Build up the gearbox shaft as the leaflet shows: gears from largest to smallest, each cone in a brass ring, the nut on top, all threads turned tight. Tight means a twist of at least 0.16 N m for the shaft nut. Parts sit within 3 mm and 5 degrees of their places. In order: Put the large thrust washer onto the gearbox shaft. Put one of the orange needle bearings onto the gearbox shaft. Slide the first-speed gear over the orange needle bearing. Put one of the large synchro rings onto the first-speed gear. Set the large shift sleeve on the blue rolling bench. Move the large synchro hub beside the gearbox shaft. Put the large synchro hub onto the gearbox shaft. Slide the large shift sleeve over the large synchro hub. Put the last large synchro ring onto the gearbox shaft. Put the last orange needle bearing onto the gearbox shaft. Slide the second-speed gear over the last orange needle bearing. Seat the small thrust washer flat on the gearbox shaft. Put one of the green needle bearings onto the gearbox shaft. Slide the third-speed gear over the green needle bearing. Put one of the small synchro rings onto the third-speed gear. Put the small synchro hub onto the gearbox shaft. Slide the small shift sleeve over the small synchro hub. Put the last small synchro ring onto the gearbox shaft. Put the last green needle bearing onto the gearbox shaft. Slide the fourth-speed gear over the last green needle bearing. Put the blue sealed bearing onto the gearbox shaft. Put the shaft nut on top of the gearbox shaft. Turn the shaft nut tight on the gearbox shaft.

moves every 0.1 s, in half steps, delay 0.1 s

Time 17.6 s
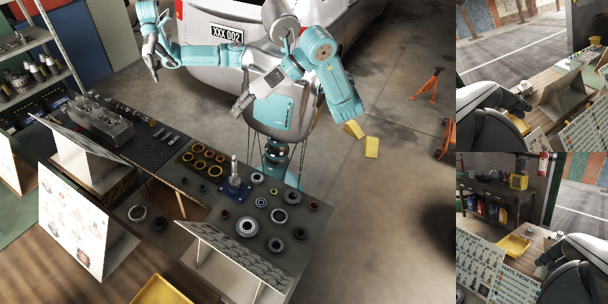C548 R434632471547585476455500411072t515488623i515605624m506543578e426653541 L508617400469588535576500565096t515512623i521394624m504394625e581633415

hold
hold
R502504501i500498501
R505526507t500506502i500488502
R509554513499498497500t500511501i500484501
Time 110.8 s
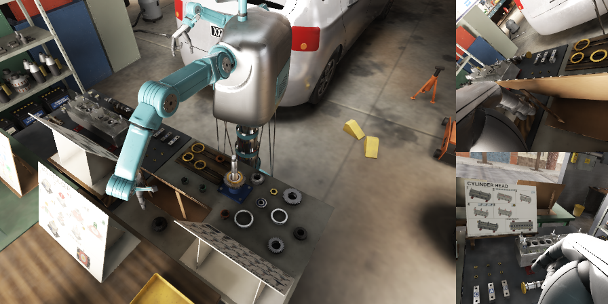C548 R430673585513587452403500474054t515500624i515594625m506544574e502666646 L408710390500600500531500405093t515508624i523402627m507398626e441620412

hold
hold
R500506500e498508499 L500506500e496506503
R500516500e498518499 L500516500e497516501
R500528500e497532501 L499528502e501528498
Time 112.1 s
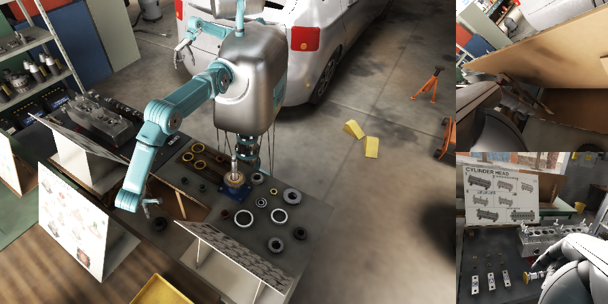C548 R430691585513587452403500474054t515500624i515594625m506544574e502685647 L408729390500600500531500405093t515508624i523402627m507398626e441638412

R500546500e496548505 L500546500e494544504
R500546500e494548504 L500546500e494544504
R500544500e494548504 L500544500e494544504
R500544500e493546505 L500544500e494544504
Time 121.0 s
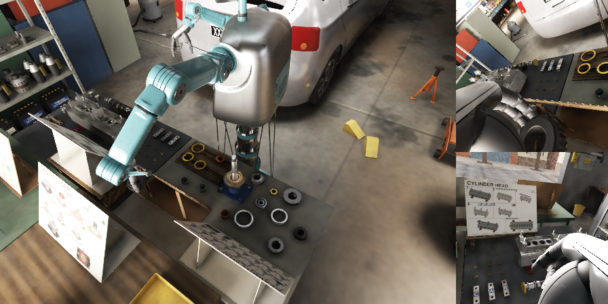C548 R430673585513587452403500474054t515500624i515594625m506544574e502667646 L408692391500600500531500405060t515490625i524416625m506415625e451607411

hold
L514496525500508500500
L531494551500516500500
L548492575500522500500
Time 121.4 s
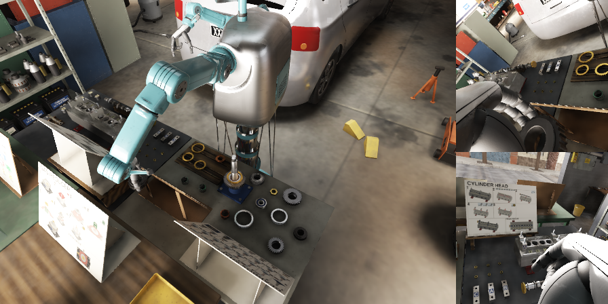C548 R430673585513587452403501474054t515500624i515594625m506544574e502667646 L410692394500600500528500404059t515490625i524416625m506415625e452605411

L557494588500526500500
L561500594500530500500
L560508592500530500500
L558530582500526500500
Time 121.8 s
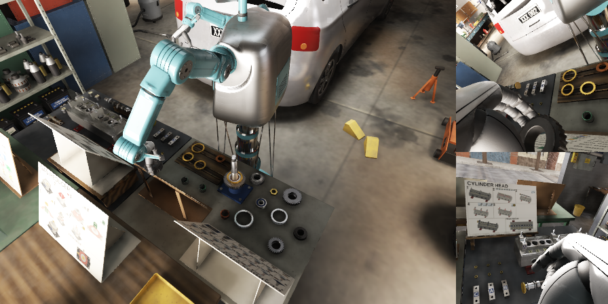C548 R430673585513587452403500474054t515500624i515594625m506544574e502667646 L421692412500600499509499400059t515490625i524416625m506415625e456593416

L555554569503520499500
L549578551503512499500
L541594534501508498500
L537600525500506500500
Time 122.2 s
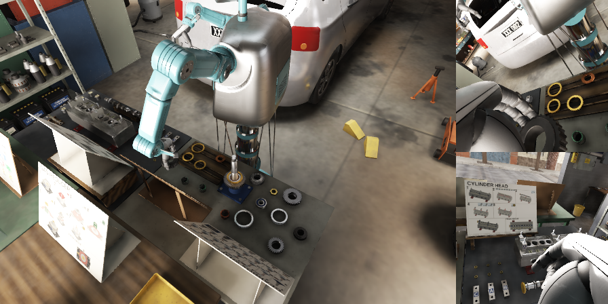C548 R430673585513587452403500474054t515500624i515594625m506544574e502667646 L433708426500600500496500400059t515490625i524416625m506415625e456596414

L536602522500504500500
L534600521500504500500
L535600519500504500500
L539598517500504500500
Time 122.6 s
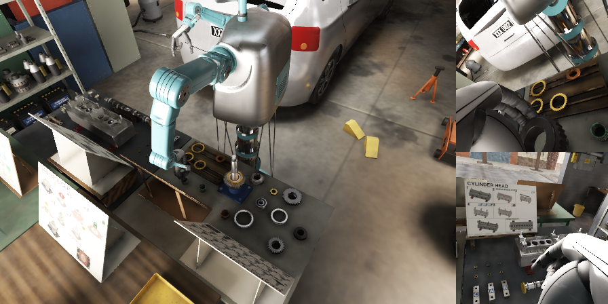C548 R430673585513587452403500474054t515500624i515594625m506544574e502667646 L439727430500600500493500400059t515490625i524416625m506415625e453609409

L545594513
L549578504500494500500
L550560498500482500500
L549544491500470500500t504457488i497523496m501522495
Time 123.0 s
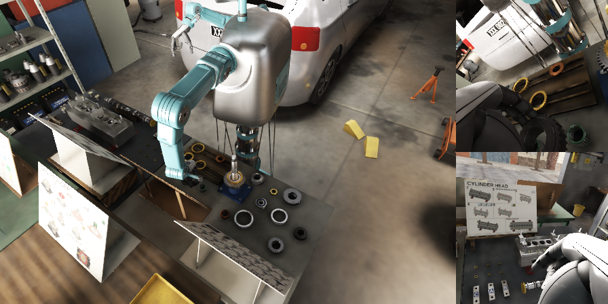C548 R430673585513587452403500474054t515500624i515594625m506544574e502667646 L448745432500600500495500400059t515490625i524416625m506415625e450626407

L548534488500464500500
L551528483500462500500
L554524480500462500500
L554524477498462499500
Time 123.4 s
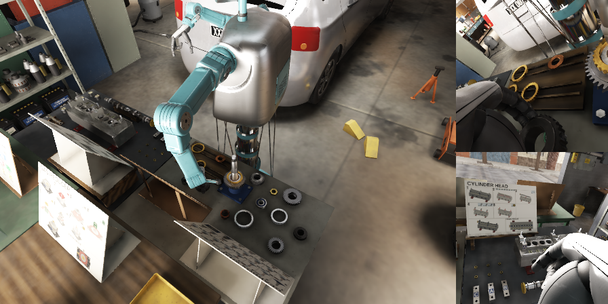C548 R430673585513587452403500474054t515500624i515594625m506544574e502667646 L459753429500600501521501402060t515490625i523416625m507415625e450634406

L553524479498462499500
L545530480497466501500
L537536485497474501500
L522544491500484500500
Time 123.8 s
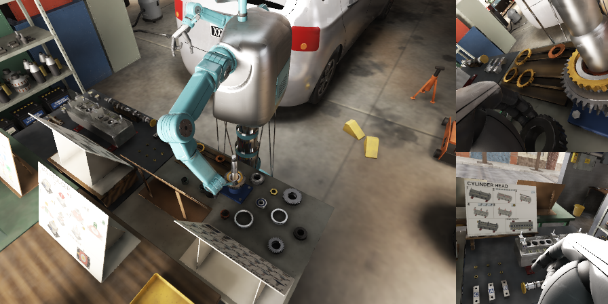C548 R430673585513587452403500474054t515500624i515594625m506544574e502667646 L469759425500600500545500410060t515490625i523416625m507415625e450645407

L511544496500494500500
L502528501
L499510502
hold
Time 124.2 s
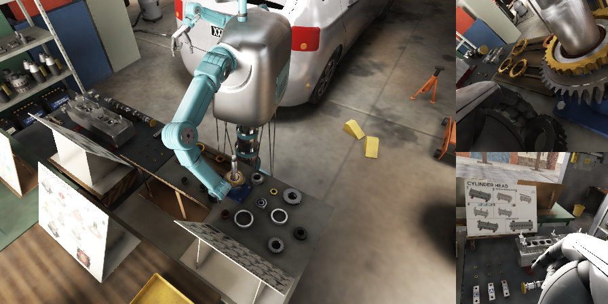C548 R430673585513587452403500474054t515500624i515594625m506544574e502667646 L471767424500600500549500413060t515490625i523416625m507415625e451656410

hold
L500496500
L500502500
L500514500
L500520500
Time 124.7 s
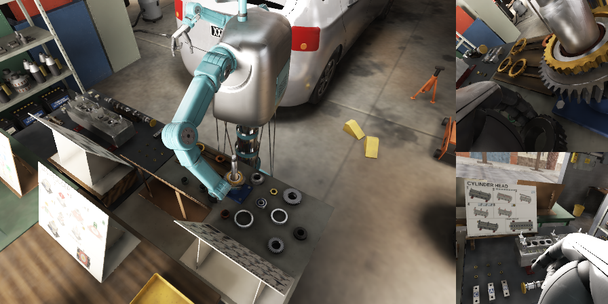C548 R430673585513587452403500474054t515500624i515594625m506544574e502667646 L471768424500600500548500413060t515490625i523416625m507415625e451656410

L500516500
L500510500
L501508498
L502506501
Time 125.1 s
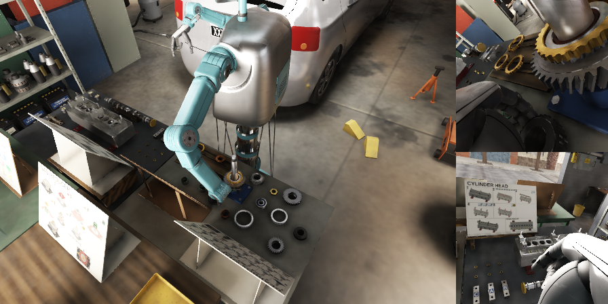C548 R430673585513587452403500474054t515500624i515594625m506544574e502667646 L471771424500600500548500413060t515490625i523416625m507415625e451660411

L502502501
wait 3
Lt502477497i499512499m500511498
Lt500499500i500501500m500501500
Lt500501500i500499500m500499500
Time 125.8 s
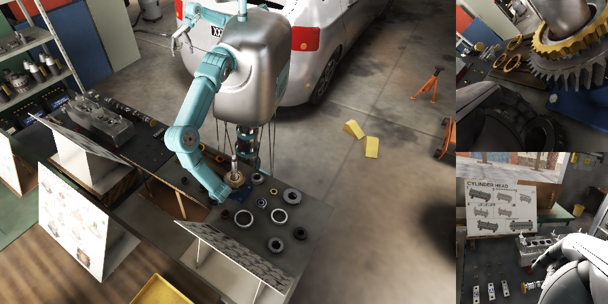C548 R430673585513587452403500474054t515500624i515594625m506544574e502667646 L471772424500600500548500413061t516491625i524415625m507415625e452661412

Lt500501500i500498500m500498500
Lt500501500i500498500m500498500
Lt500501500i500497500m500497500
Lt500508499i500492500m500492500
Li500491500m500492500
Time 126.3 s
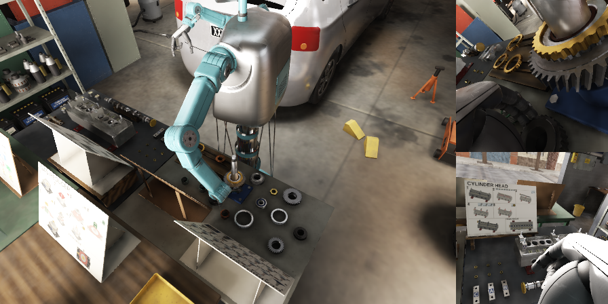C548 R430673585513587452403500474054t515500624i515594625m506544574e502667646 L471772424500600500548500413068t516495624i524412625m507411625e452660411

Lt500505500i500495500m500495500
Lt500501501i500501500m499500500
Lt500499501
hold
Lt500499500m500501500
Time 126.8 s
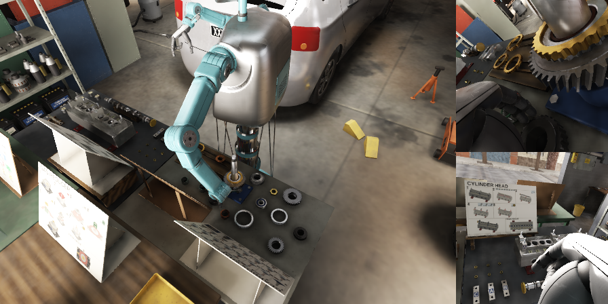C548 R430673585513587452403500474054t515500624i515594625m506544574e502667646 L471772424500600500548500413078t515500625i524407625m506406625e452660411

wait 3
L500476500
L500450500
L499430497
L501422494
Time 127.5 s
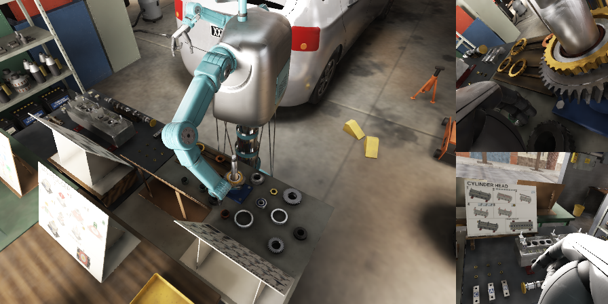C548 R430673585513587452403500474054t515500624i515594625m506544574e502667646 L471763424500600499549500413078t515500625i524407625m506407625e451652409

L505410485500502500500
L510402476
L511396472502504501500
L511396470503504499500
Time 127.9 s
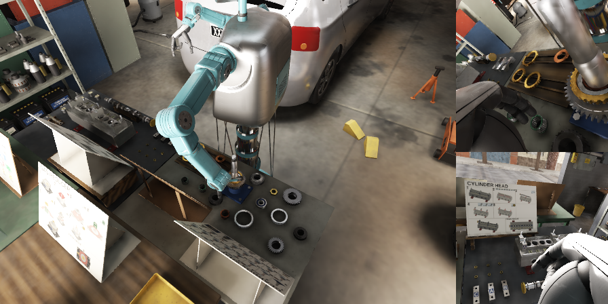C548 R430673585513587452403500474054t515500624i515594625m506544574e502667646 L473743420499600499547499412078t515500625i524407625m506407625e452632406

L508396466e513400504
L508398461501502498500
L507400454502504501500
L505404449502504501500
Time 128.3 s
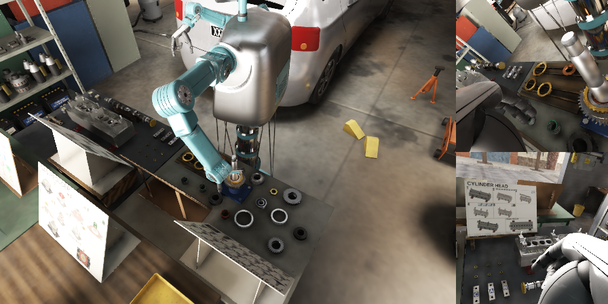C548 R430673585513587452403500474054t515500624i515594625m506544574e502667646 L474724413500600499545499411078t515500625i524407625m506407625e454617407

L501406445500504500500
L499410444500504500500
L500426451
L501446462501502498500
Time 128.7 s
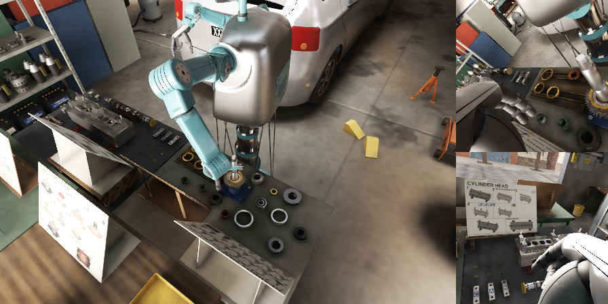C548 R430673585513587452403500474054t515500624i515594625m506544574e502667646 L474705403499600499543500410078t515500625i524407625m506407625e454603411

L502470479
L500490491
hold
hold
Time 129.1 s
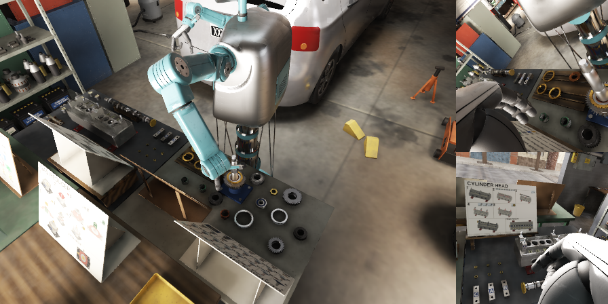C548 R430673585513587452403500474054t515500624i515594625m506544574e502667646 L475700399500600500542500409078t515500625i524407625m506407625e453600413

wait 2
B500499501
B497497511
B492492528
B488487542
B487486546
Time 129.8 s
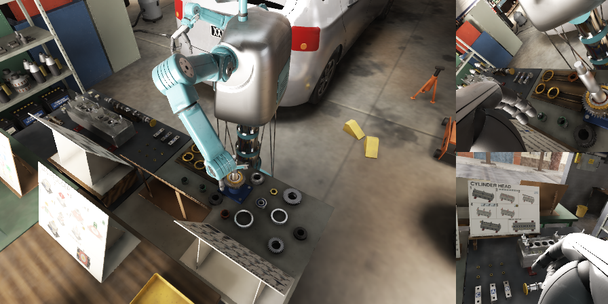C548 R429673581516587453405501469054t515500624i515594625m506544574e497667647 L484700398501600500547499412078t515500625i524407625m506407625e466601410

B490489537
B495494519
B498499507
B498502508
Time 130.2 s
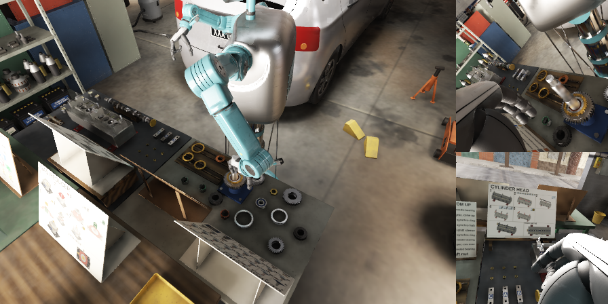C548 R430673576520587455408500460054t515500624i515594625m506544574e493667647 L502700398500600500555500417078t515500625i524407625m506407625e479601409

B497503517
B494503526
B492503534
B490504541
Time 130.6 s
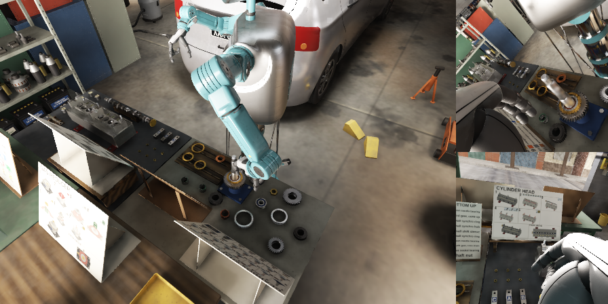C548 R429673569523587456411500455054t515500624i515594625m506544574e486667642 L511700396500600500560500420078t515500625i524407625m506407625e490601404

B488505548
B486505554
B485505560
B484506566
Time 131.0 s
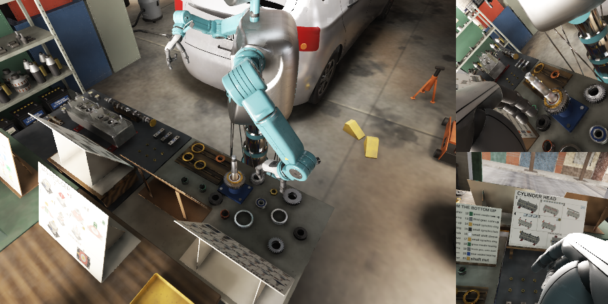C548 R429673554528587459417501444054t515500624i515594625m506544574e477667635 L532700392500600500570500428078t515500625i524407625m506407625e508601399

B483507570
B482507574
B481507577
B480507580
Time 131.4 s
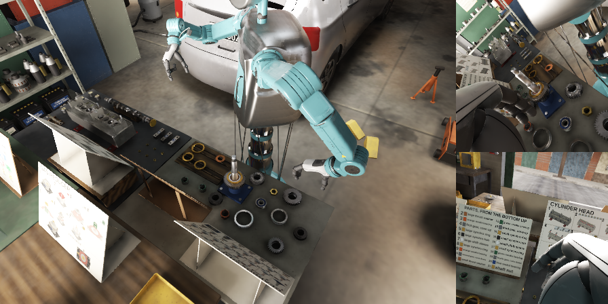C548 R432673529536587466431501428054t515500624i515594625m506544574e462667619 L567700393500600500583500445078t515500625i524407625m506407625e542601394

B480507582
B480507583
B480507582
B480508581
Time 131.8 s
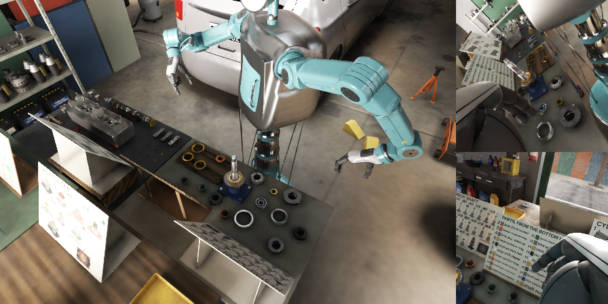C548 R443673502544587476451501413054t515500624i515594625m506544574e450667597 L607700404500600500594500467078t515500625i524407625m506407625e583601399

B480508580
B481507578
B482506575
B482506571
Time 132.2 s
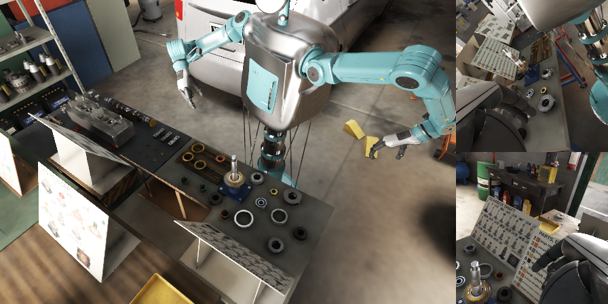C548 R460673479548587487473501404054t515500624i515594625m506544574e444667572 L643700423500600500600500491078t515500625i524407625m506407625e620601412

R499500502 B483506567
B485506561
B487506555
B488505549
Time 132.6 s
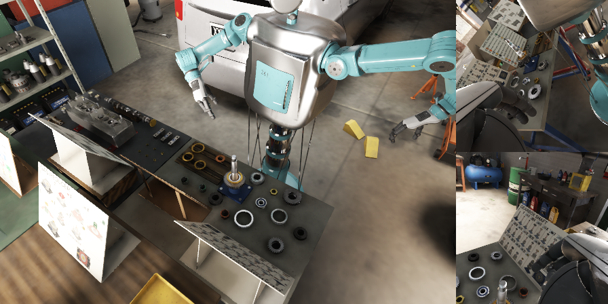C548 R478673464549587497494501400054t515500624i515594625m506544574e443667551 L669700446500600500599500511078t515500625i524407625m506407625e649601431

B490504542
B492503535
B494503528
B495502520
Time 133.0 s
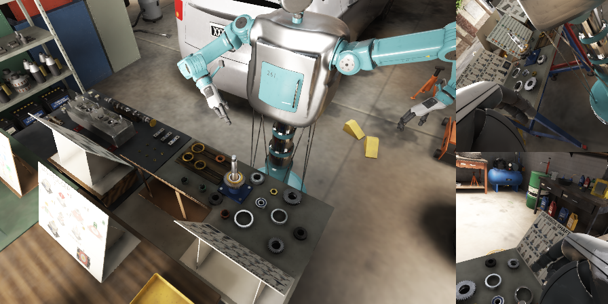C548 R491673456549587504507500400054t515500624i515594625m506544574e445667538 L682700463500600500597500524078t515500625i524407625m506407625e664601445

B497501511
hold
hold
hold
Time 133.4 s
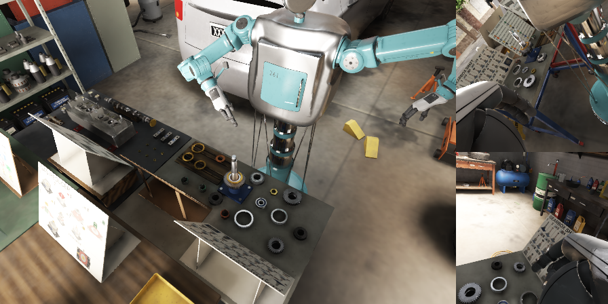C548 R495673454549587506511500401054t515500624i515594625m506544574e446667534 L686700469500600500596500528078t515500625i524407625m506407625e669601450

hold
hold
hold
hold
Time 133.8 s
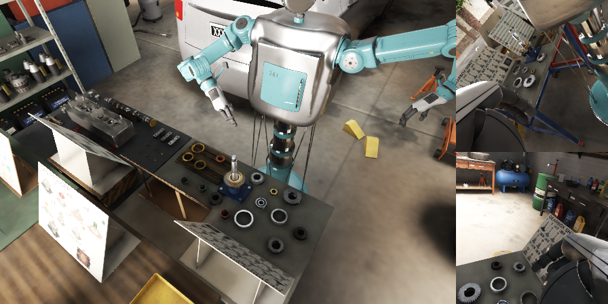C548 R495673453549587506511500401054t515500624i515594625m506544574e446667534 L686700469500600500596500528078t515500625i524407625m506407625e669601450

hold
R500506500 L500506500
R500518500e499520497 L500518500e499516502
R500534500e497538496 L500532500e499532502
R501548498e497550496 L498546499e500544500
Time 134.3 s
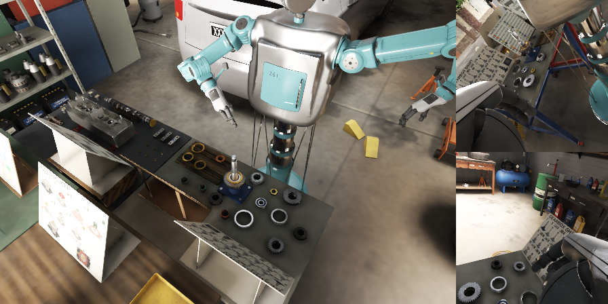C548 R495674454549587506511500401054t515500624i515594625m506544574e446668534 L686701469500600500596500528078t515500625i524407625m506407625e669602450

R499556497e500552500 L500554500e503550499
R500552500e498550499 L500552500e501550498
R500546500e496548498 L500546500e499546497
R498542499e495544496 L500542500e497544496
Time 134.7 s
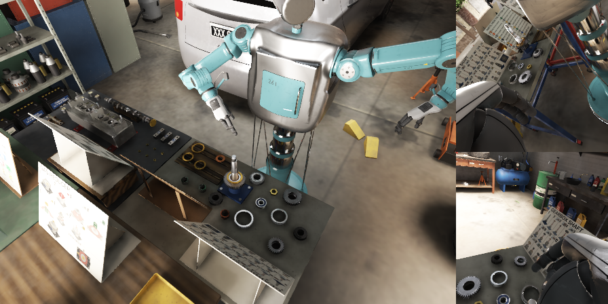C548 R495685453549587506511500401054t515500624i515594625m506544574e445679534 L686712469500600500596500528078t515500625i524407625m506407625e669612450

R498544499e495544497 L500542500e497544496
R500542500e495544497 L500542500e495544496
R502542501e495546496 L500542500e498546495
R500538500e494544495 L500540500e497544496
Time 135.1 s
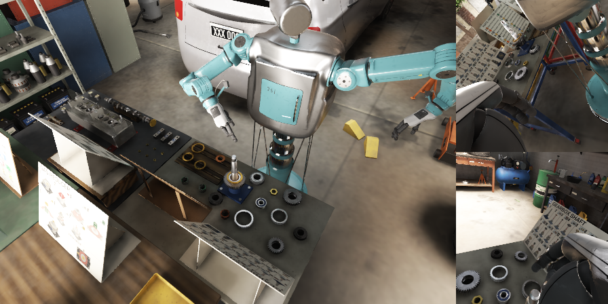C548 R495694453549587506511500401054t515500624i515594625m506544574e444688533 L686721469500600500596500528078t515500625i524407625m506407625e669622450

R499528502e491540491 L500532500e493538496
R499512502 L502516501
hold
hold
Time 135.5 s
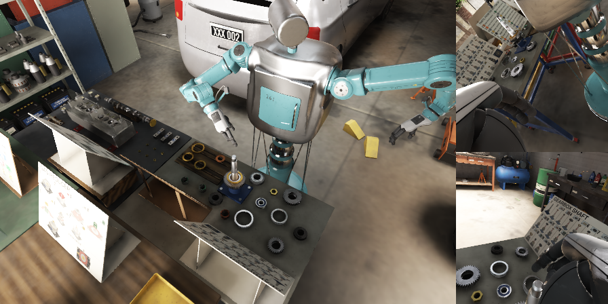C548 R495700453549587506511500401054t515500624i515594625m506544574e443696532 L686727469500600500596500528078t515500625i524407625m506407625e668629449

hold
L498502499
hold
R493504496 L491502496502498501500
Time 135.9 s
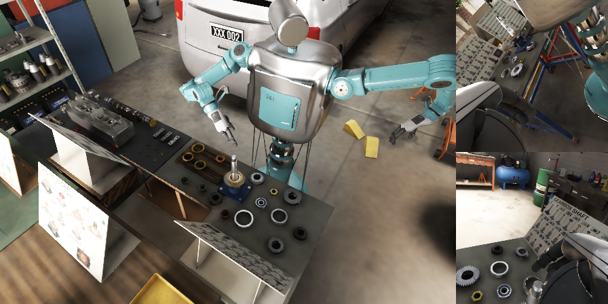C548 R495700453549587506511500401054t515500624i515594625m506544574e443696532 L686727469500600500596500528078t515500625i524407625m506407625e668629449

R473508491 L469506482505496503500
R451520482500498500500 L443512466511492505500
R435538475 L421516452514490507500
R433556469500498500500 L408520446516488508500
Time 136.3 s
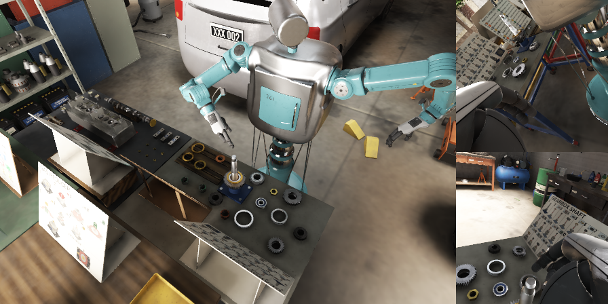C548 R490702452549587506511500401054t515500624i515594625m506544574e443696533 L680728465498600504595500531078t515500625i524407625m506407625e666627447

R445574466500498500500 L405520444517486511500
R460586467500498500500 L404520442517486511500
R469592467500498500500 L404520442517486511500
R473592469499498502500 L403522443517486511500
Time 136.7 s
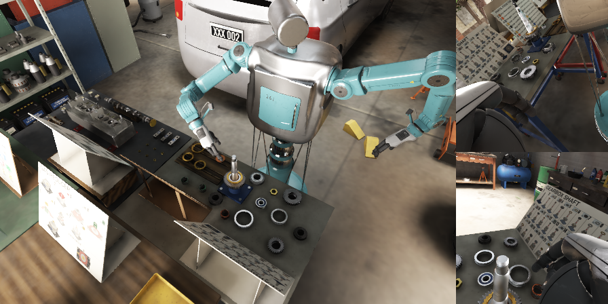C548 R478716445550586507513501401054t515500624i515594625m506544574e445699533 L660733454491598516592502540078t515500625i524407625m506407625e661623443

R475594470499498502500 L405520444517486511500
R475594470 L406520443515486510500
R473594469500498500500 L406520443515486510500
R475592470 L405522444517486511500
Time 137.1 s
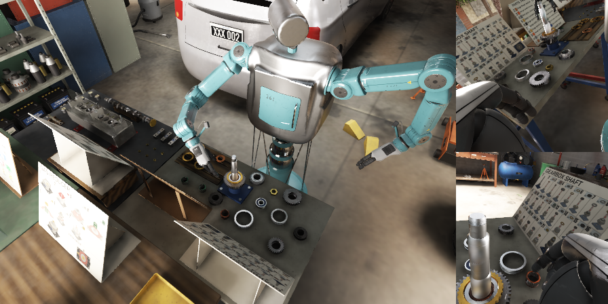C548 R472738438550586508515501401054t515500624i515594625m506544574e451706527 L638737441481594528587502550078t515500625i524407625m506407625e658625438

R476592468499498502500 L405522444517486511500
R477584471499498502500 L406522443516486508500
R480568477 L406520443516486508500
R487546485 L412518448515486510500
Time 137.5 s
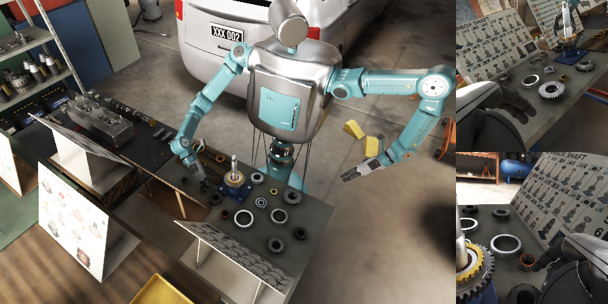C548 R467756431550586509517501401054t515500624i515594625m506544574e458707517 L617742429472589537581501558078t515500625i524407625m506407625e658633433

R495522493499500502500 L428516456512488508500
L451510469506492505500
L476504486
L493502496
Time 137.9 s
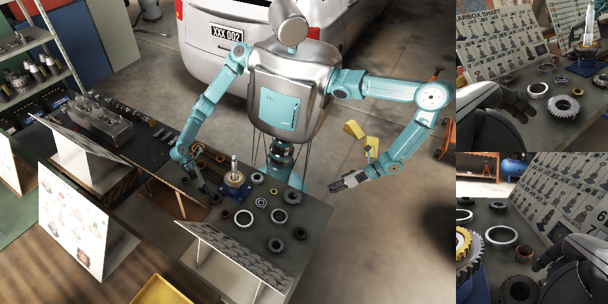C548 R466760430549586509517500402054t515500624i515594625m506544574e459707515 L605744422466584542577499563078t515500625i524407625m506407625e659639430

hold
hold
hold
Lt500501500i499499500m500503499
Lt500504500i497495500m499518494
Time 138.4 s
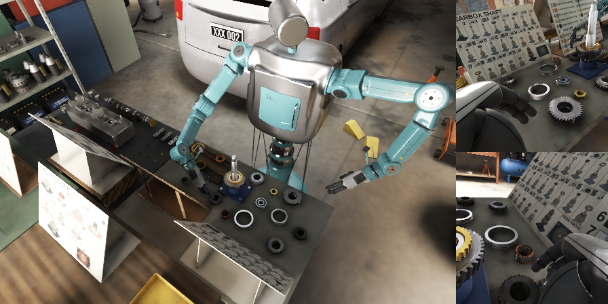C548 R466760430549587509517500401054t515500624i515594625m506544574e459707515 L604745421465584542577500564078t515500625i524407625m506407625e659639430

Lt500508499i494491499m499542475
Lt500510498i493490498m500542459
Lt500508498m500526459
Lt500505499m500507478
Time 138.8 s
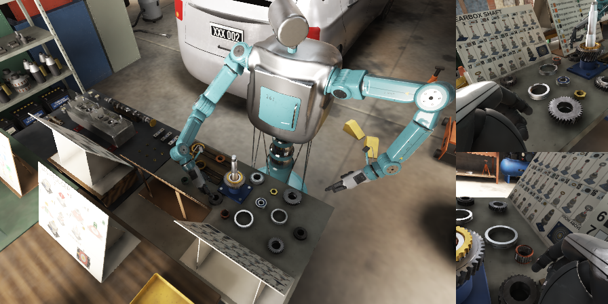C548 R466760430549587509517500401054t515500624i515594625m506544574e459707515 L604745421465584542577500564069t515507624i518398625m505448600e659639430

Lm501502491
Lm501501496
hold
hold
